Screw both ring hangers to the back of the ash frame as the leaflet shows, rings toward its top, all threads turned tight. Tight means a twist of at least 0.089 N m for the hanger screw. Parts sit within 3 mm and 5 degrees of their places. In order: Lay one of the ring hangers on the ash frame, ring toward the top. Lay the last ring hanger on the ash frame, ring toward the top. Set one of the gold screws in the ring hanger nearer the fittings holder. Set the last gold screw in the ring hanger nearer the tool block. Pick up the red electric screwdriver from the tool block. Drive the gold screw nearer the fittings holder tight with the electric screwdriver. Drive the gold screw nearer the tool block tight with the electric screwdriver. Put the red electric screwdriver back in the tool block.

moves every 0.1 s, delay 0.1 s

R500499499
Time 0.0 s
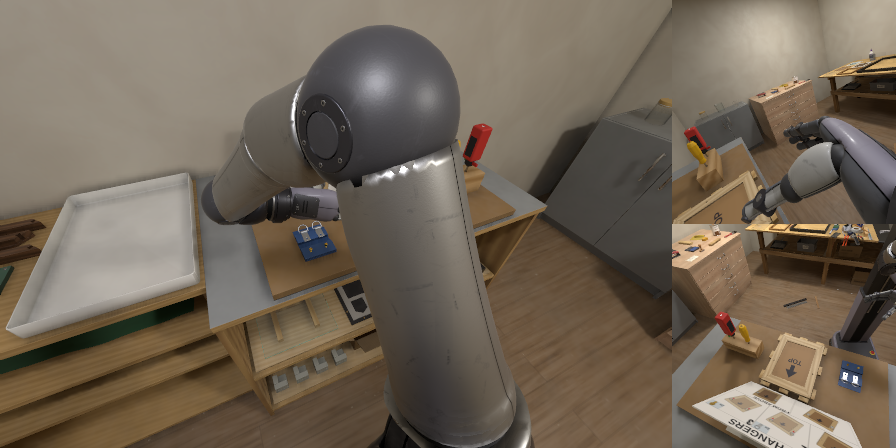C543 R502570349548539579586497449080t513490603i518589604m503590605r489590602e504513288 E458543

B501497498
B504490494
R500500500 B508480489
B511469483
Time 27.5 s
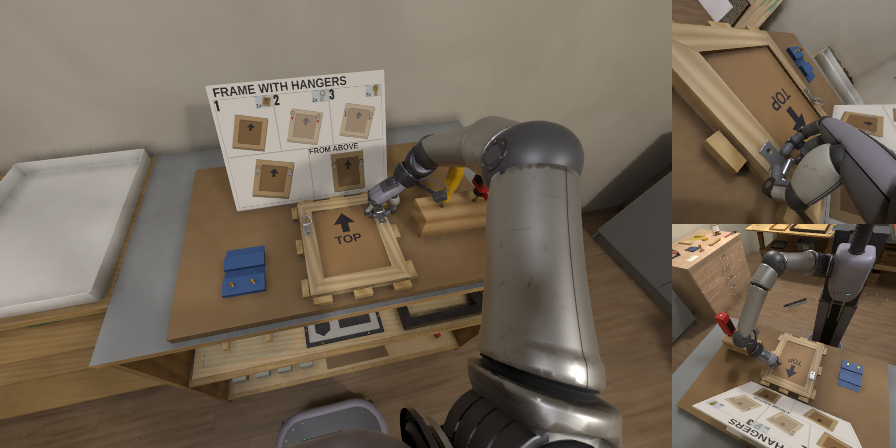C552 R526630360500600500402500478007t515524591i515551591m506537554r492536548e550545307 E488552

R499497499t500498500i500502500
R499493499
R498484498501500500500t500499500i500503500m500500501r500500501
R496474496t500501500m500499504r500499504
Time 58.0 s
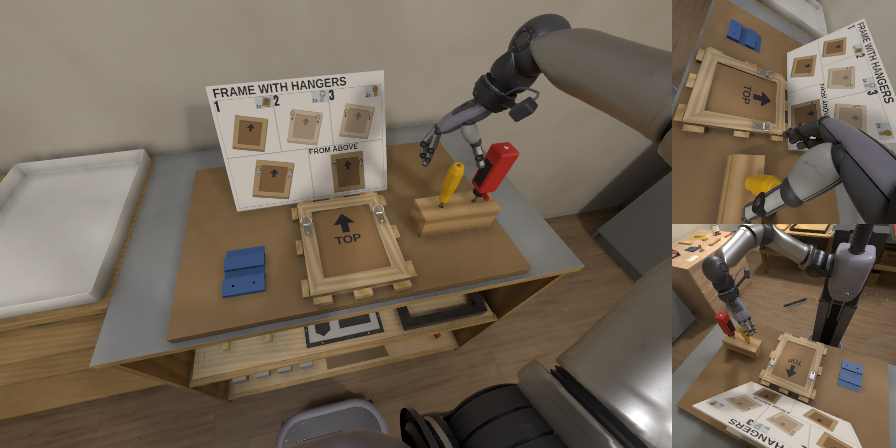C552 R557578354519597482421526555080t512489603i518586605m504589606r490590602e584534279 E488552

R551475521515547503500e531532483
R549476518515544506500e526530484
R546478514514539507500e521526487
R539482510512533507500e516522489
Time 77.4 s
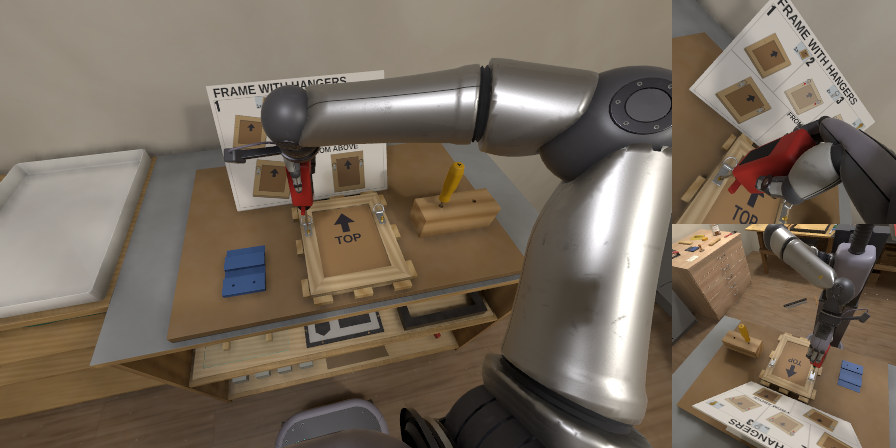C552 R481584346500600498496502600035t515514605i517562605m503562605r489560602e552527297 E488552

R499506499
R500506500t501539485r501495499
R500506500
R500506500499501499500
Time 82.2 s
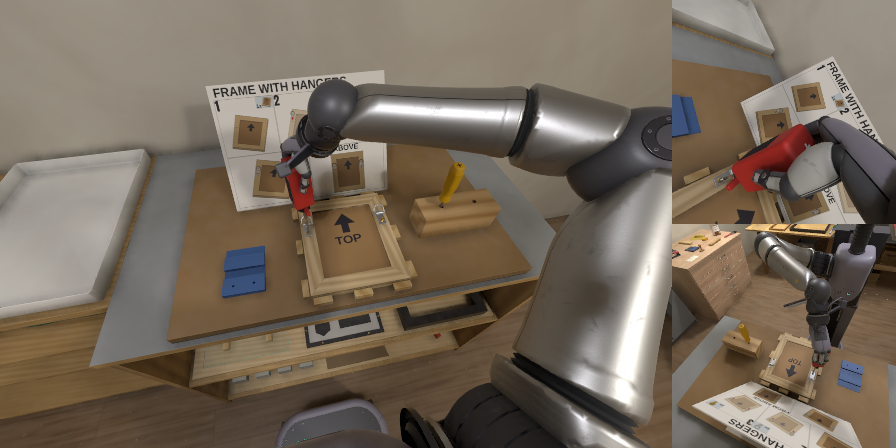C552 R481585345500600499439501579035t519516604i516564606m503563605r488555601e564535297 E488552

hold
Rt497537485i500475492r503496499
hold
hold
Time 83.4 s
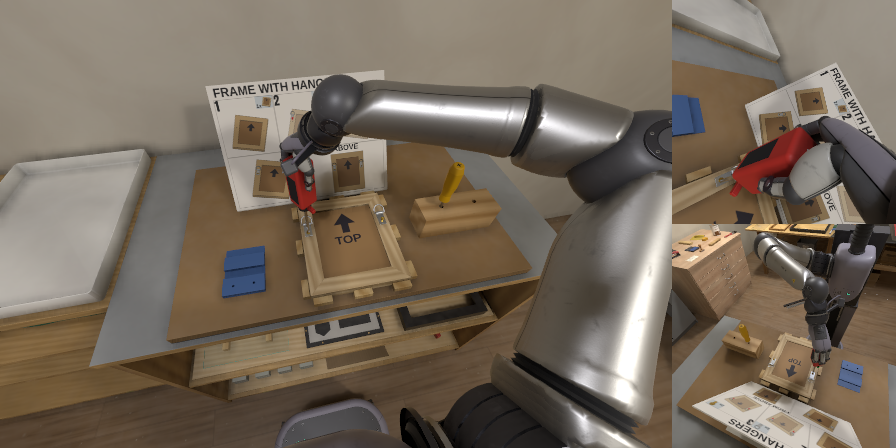C552 R481584345500600499434501575036t511514605i517562605m504563605r488558602e565536297 E488552

Rt501539485i500478493
hold
hold
Rt503538486r503494498
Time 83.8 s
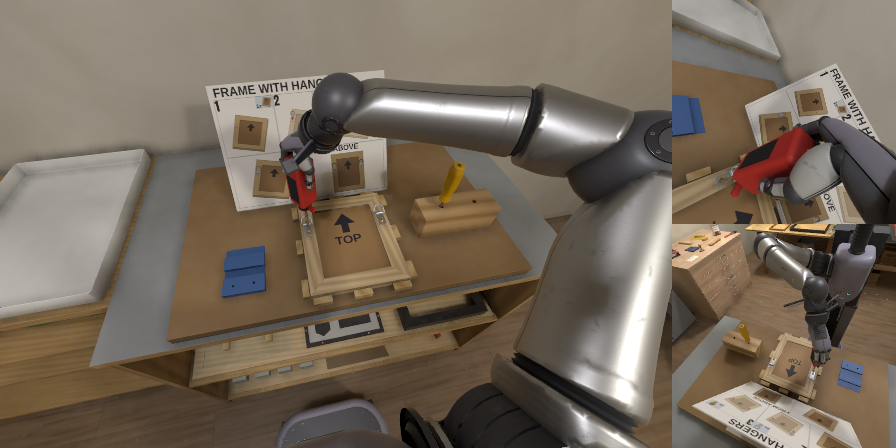C552 R481584345500600498434501575036t510514604i519562605m504563605r489559602e565536297 E488552

R499497499
R499494498t505538486
R499489498
R502481499500501500500
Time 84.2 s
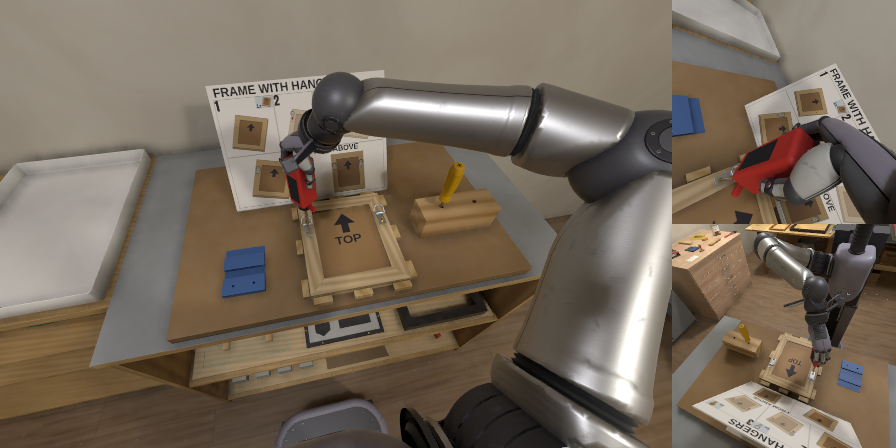C552 R481583345500600498434501575036t510514604i520561605m504564605r489559602e565536297 E488552

R507475500500503500500t505539485r502494498
R519477504500508499500e510497492
R532483507500513499500
R545490510500518499500
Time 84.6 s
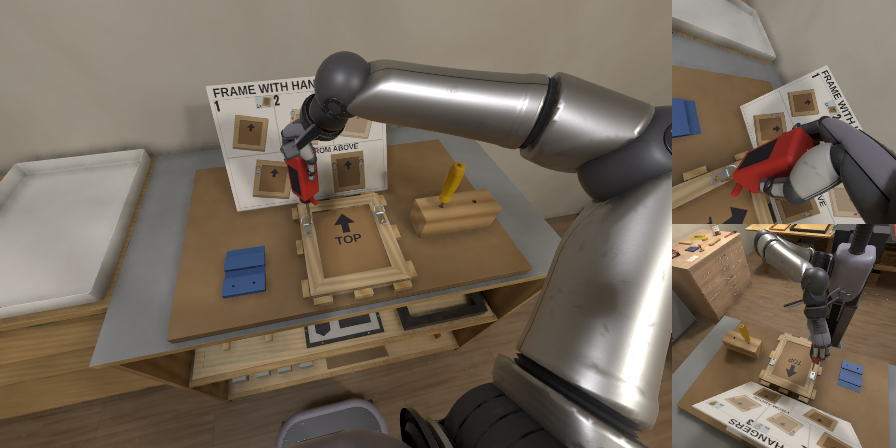C552 R485577346500600498438501578036t511514604i520562605m504563605r489558602e568535295 E488552

R552495511500522499500
R557498512500524499500t506539485i497479493
R558499512499525499500e526508484
R558499513499525499500e524510485
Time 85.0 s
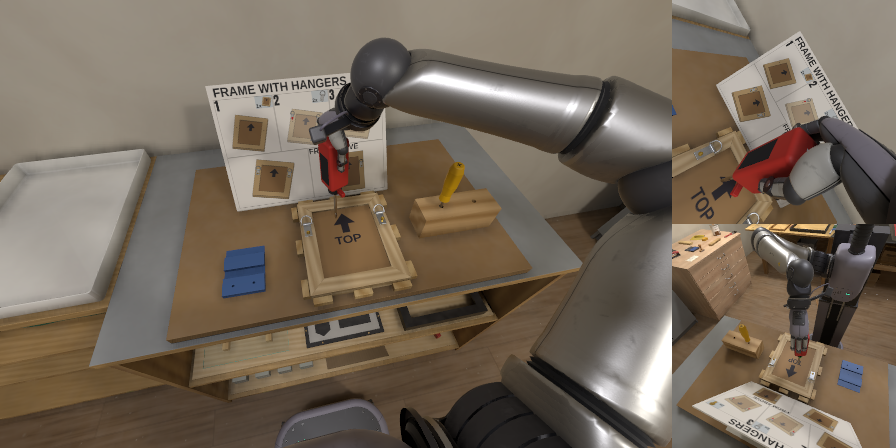C552 R502575350500600498458502591036t512514605i518562605m504563605r489558602e577536289 E488552

R557499513499524498500e522510486
R552501512499522498500
R543503509500518499500
R530507506500513499500
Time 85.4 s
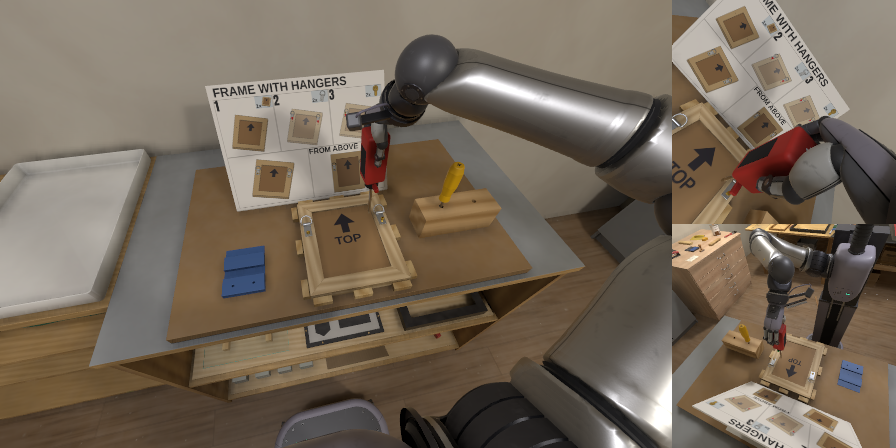C552 R520576354501600497483504599036t513514605i518562605m504563605r489557602e583539285 E488552

R518509503500508499500
R508507501
hold
hold
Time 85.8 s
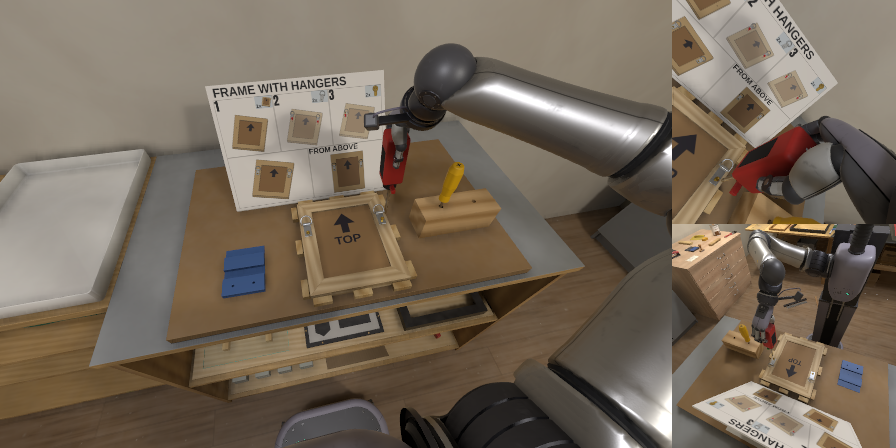C552 R526579356501600496493504600036t513514605i518562605m504563605r489557602e585540284 E488552

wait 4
R499497500
hold
hold
hold
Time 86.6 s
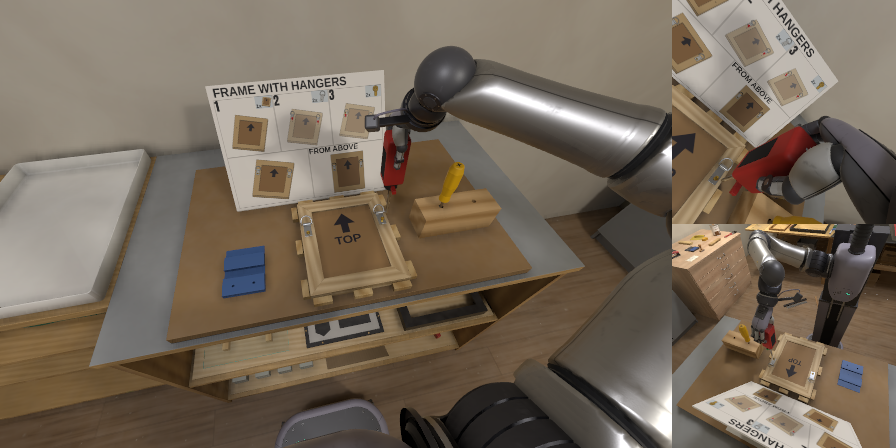C552 R527579356501600496493504600036t513514605i518562605m504563605r489557602e584540284 E488552

R498503499501500502500
R498507498501500503500t502539485
R498507498
R499504498500500502500
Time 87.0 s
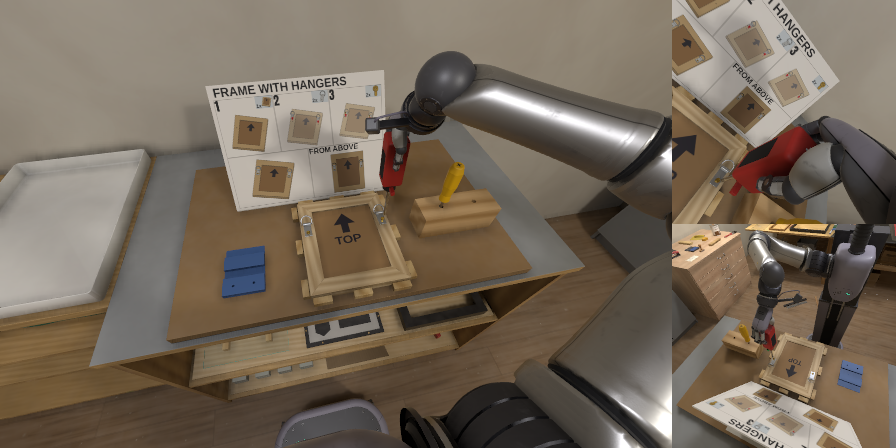C552 R526581356499600497493503600036t513514605i518562605m504563605r489557602e585541284 E488552

hold
hold
R499498499
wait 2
R499499500
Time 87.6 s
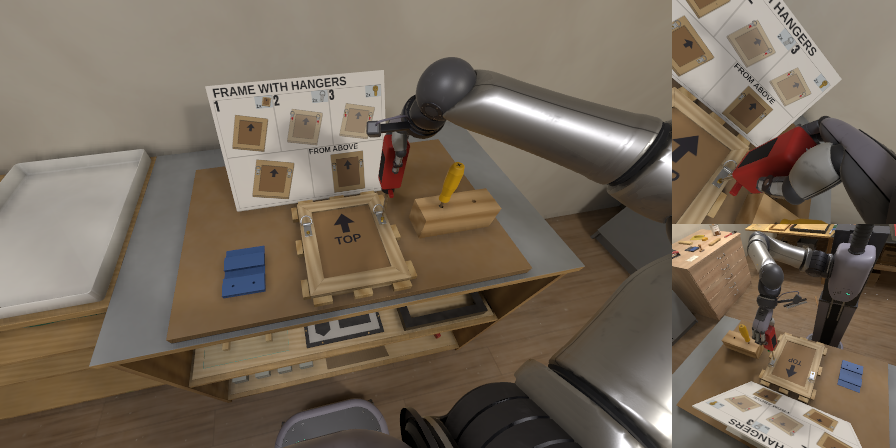C552 R526582356498600497492503600036t513514605i518562605m504563605r489557602e586542284 E488552

R499500500
R499501500
R499502499
hold
hold
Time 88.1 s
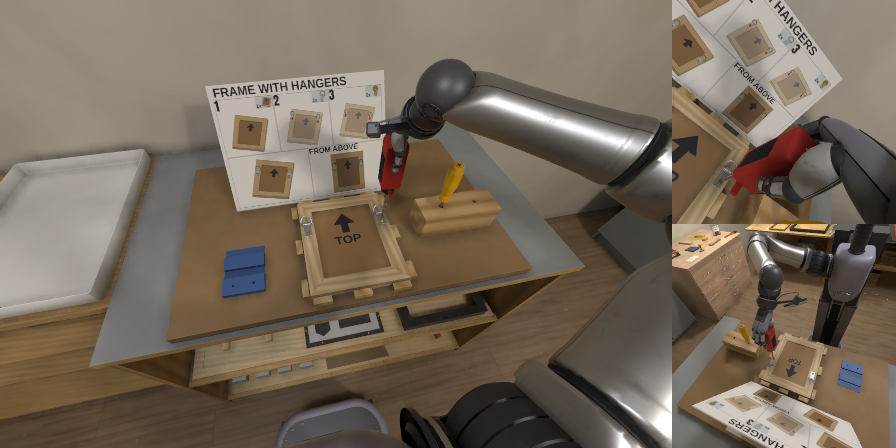C552 R526582356498600497492503600036t513514605i518562605m504563605r489557602e586542284 E488552

hold
R499499499
hold
hold
R499500499
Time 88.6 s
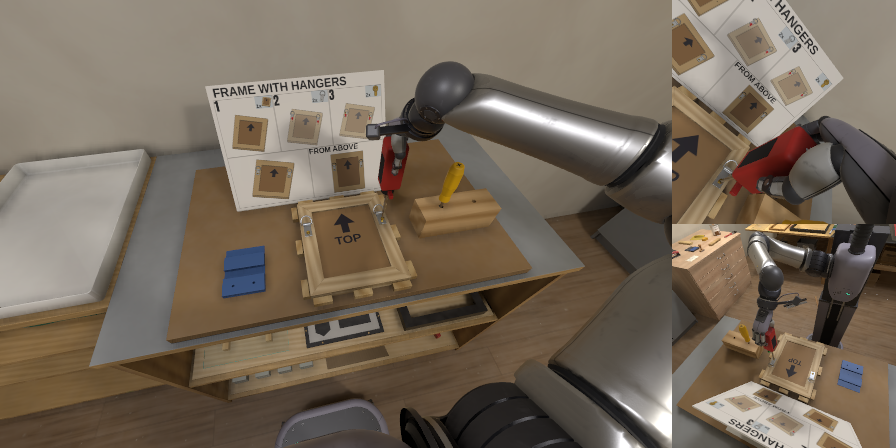C552 R526583356498600497492503600036t513514605i518562605m504563605r489557602e586542284 E488552

R499502499
R499504499500501500500
R499504499
R499506499
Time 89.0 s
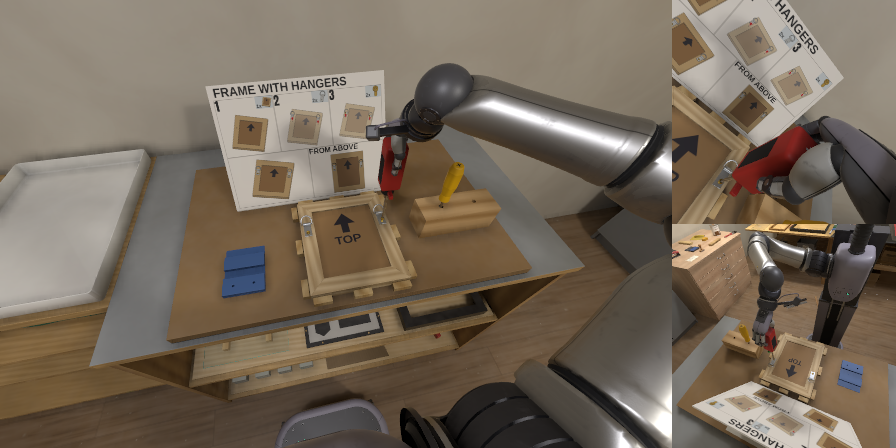C552 R526583356498600497493503600036t513514605i518562605m504563605r489557601e586542284 E488552

R499506499
Rt501539485m499485495r503496499
R500506499
R500507500
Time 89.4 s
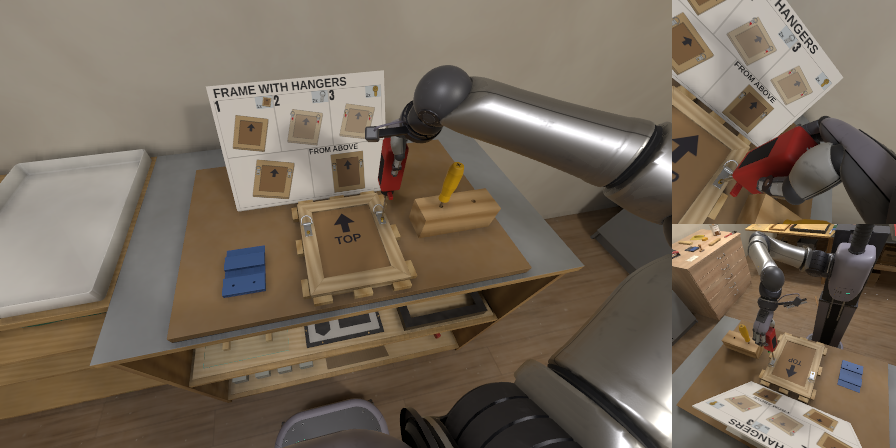C552 R526584357498600497493502600036t512514605i518562605m504563605r489558601e586542285 E488552

R499507500499501500500
hold
hold
hold
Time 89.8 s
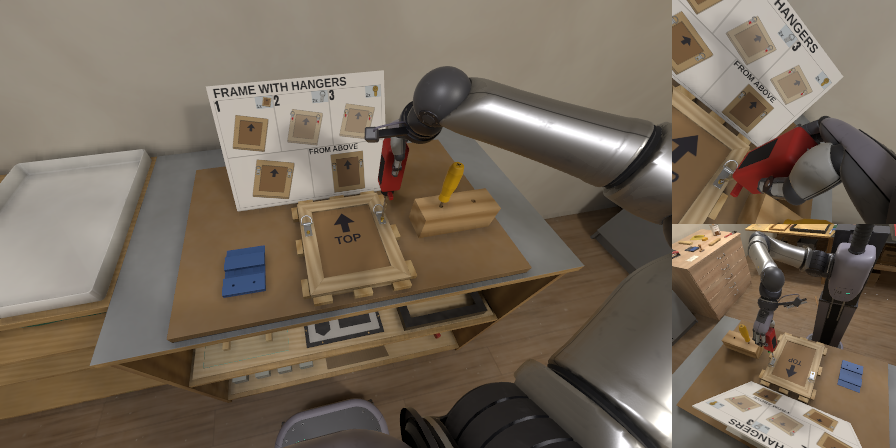C552 R526584357498600497494502600036t511514605i518562605m503563605r489558601e586542285 E488552

hold
R500506499499501500500
hold
R499506499
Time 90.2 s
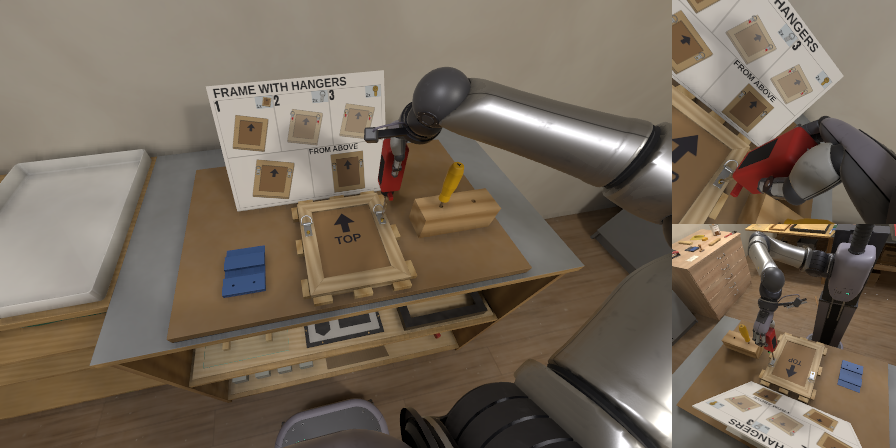C552 R526584356498600497495503600036t511514605i518562605m503563605r489558601e586542285 E488552

R499506500t504539485r503496500
R499506500
hold
R499506499499501500500
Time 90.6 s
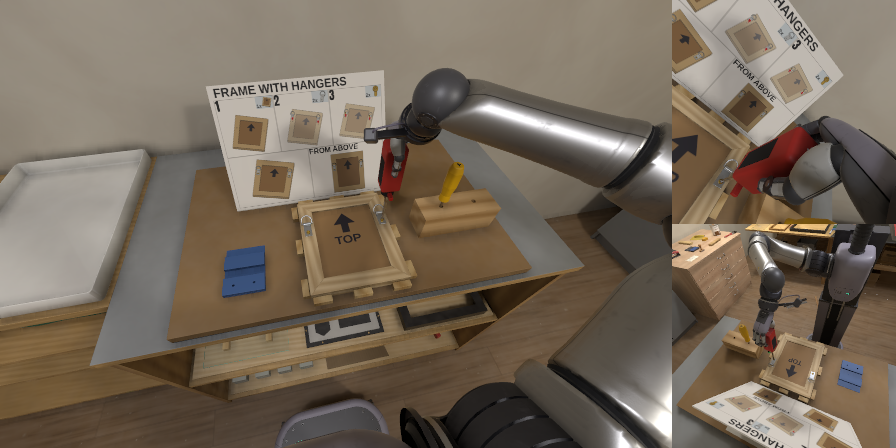C552 R526584357498600497495502600036t511514605i518562605m503563605r489558602e586542285 E488552

R499506499r503495499
R499506499
R499506500
R499506500
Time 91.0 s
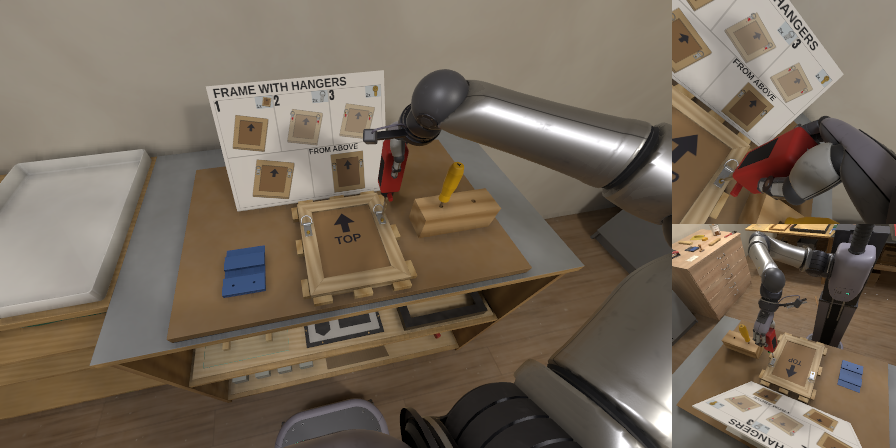C552 R526585356498600497496502600036t512514605i518562605m503563605r489558602e586542285 E488552

R499506500
R499506500499501500500
R499506499
R499506499
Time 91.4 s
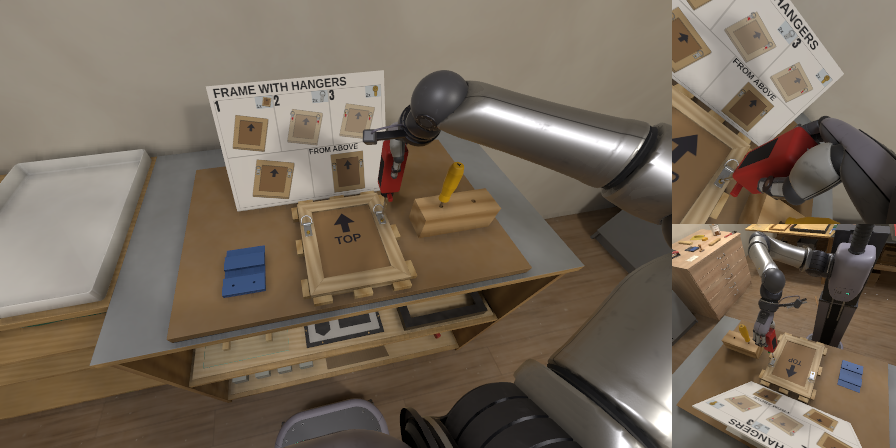C552 R526585357498600497496503600036t512514605i518562605m503563605r489558602e586542285 E488552

R499506499
hold
R500506500
R499506500499501500500
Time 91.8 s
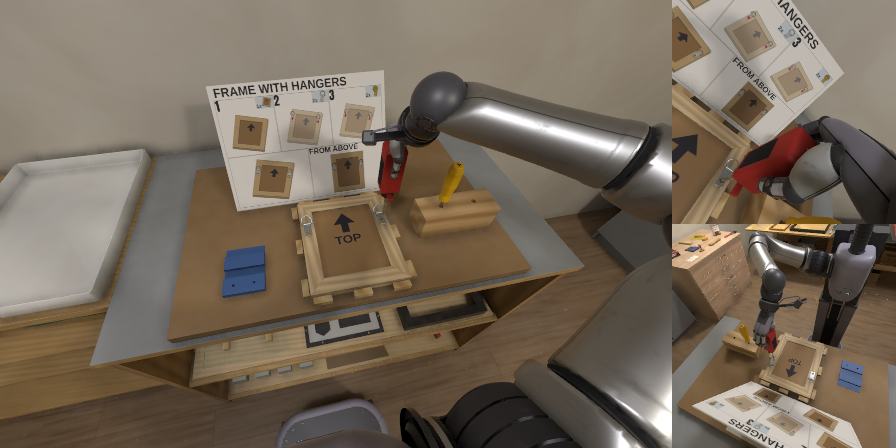C552 R526585356498600497496502600036t512514605i518562605m503563605r489558602e586542285 E488552

R499506500
R499506500
hold
R500506500
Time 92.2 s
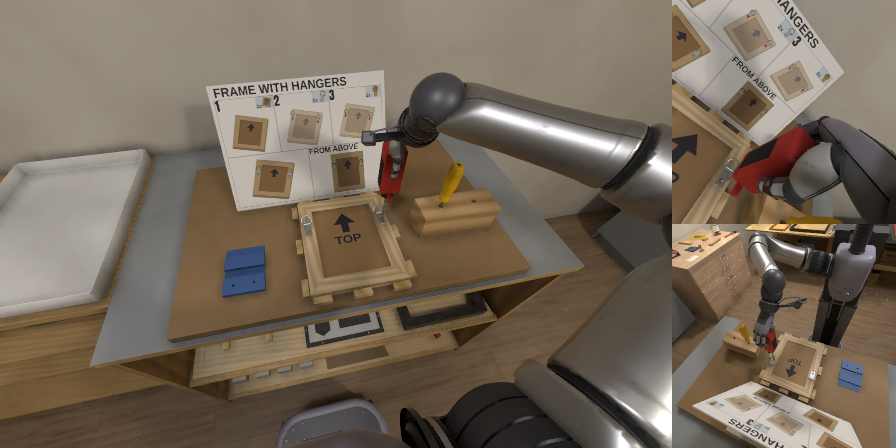C552 R526586356498600497497503600036t512514605i518562605m503563605r489558602e585542285 E488552

R499506499
R499506499500501500500
Rt507539485i499479494r503494498
R500507500
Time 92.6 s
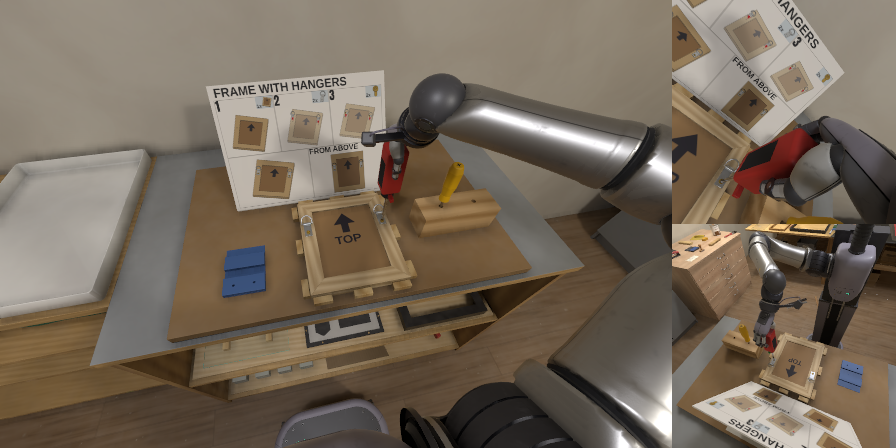C552 R526586356498600498497502600036t507514604i518561605m504564605r489559602e586542285 E488552

hold
Rt513540485i498481494r503494498
R501506500498502500500t517540485m499484494
R501506500498503500500
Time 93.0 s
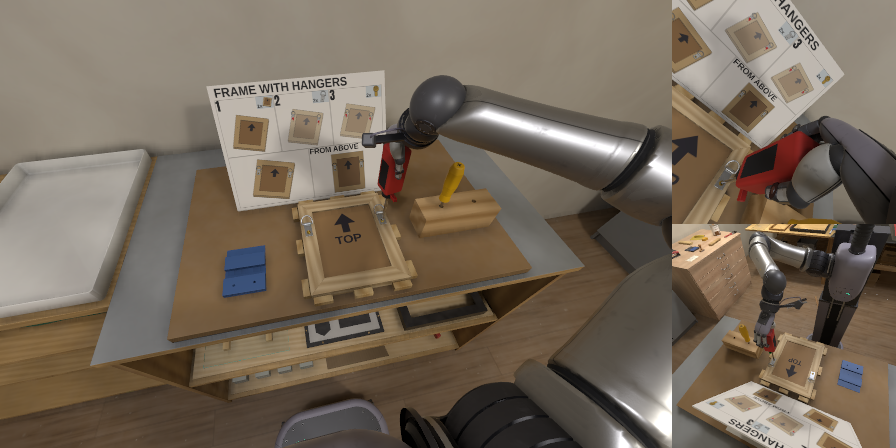C552 R526586357497600499496501600035t502514603i518559605m505564605r490561602e586543285 E488552

R501507500t520540485i498483495m498483494r502494499
R499499501500500500500t521540485
Rt522540484
hold
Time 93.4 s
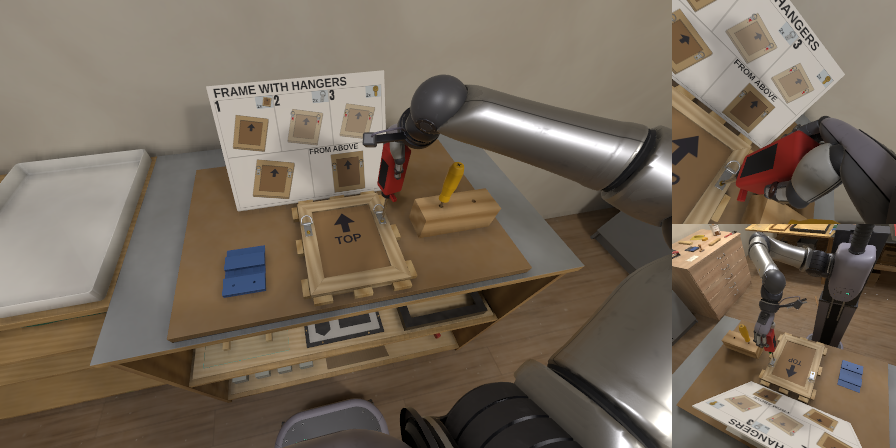C552 R526586356497600498494501600035t504514603i518559605m504564605r490561602e586543285 E488552

Rt522541484
hold
R499500500500501499500t522541483
R499499499500498500500
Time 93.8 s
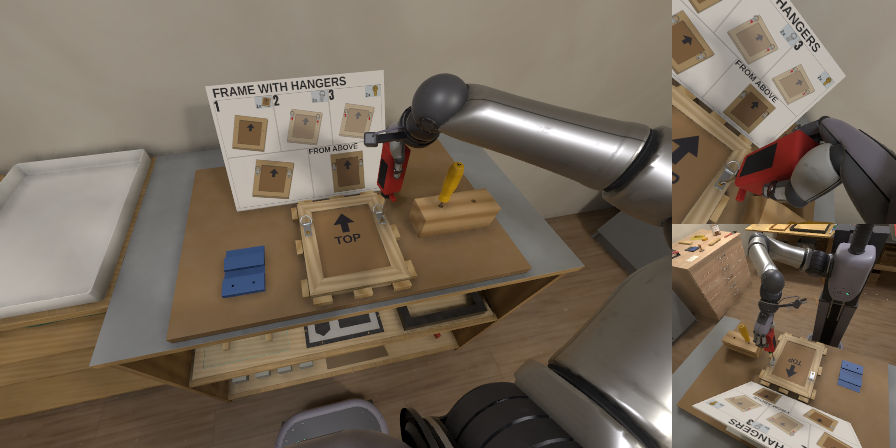C552 R526586356497600498493502600036t505513604i518560605m504564605r490561602e586543284 E488552

R499499499500494500500
R499498498500488500500
R498498498501484500500
R497497498501481500500t518541483i498480494m499484495r502494498
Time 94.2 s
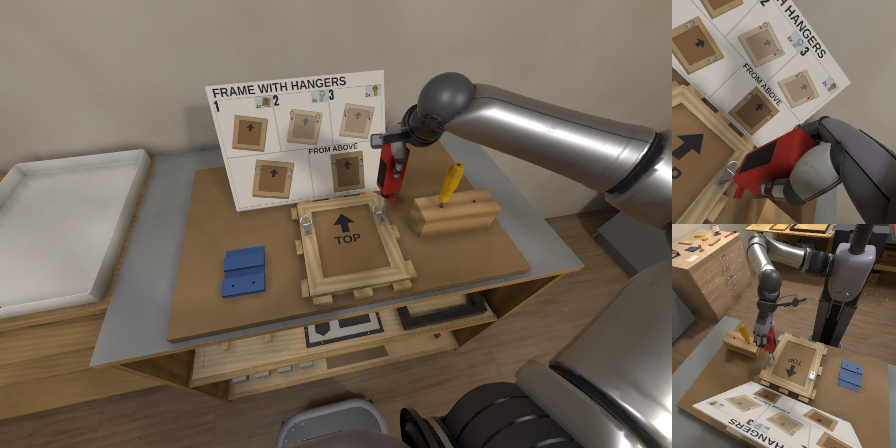C552 R526586356497600497480502598036t511514604i518561605m503564605r490559602e587544283 E488552

R497497498501480500500
R498497498501479500500
R498497498500479500500
R498496497500479500500t508539484i500477493r502497500
